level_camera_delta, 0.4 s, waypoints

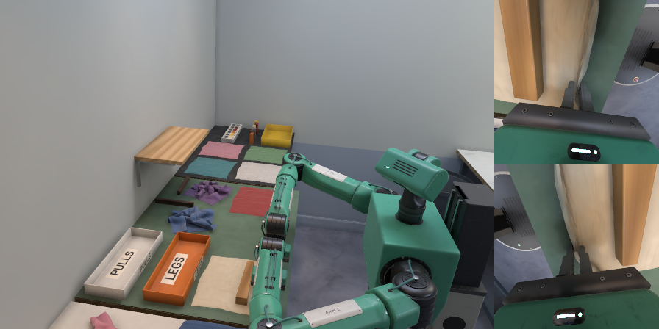R 135 941 1190, 0 100 -1, -98 0 17, 11. L 108 941 1046, -1 100 1, 98 1 -17, 10. Base. Camera 1754, 2 39 92, 100 -5 0

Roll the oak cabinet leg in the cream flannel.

R496502500500500500494 L496501501499500500494 B500500500
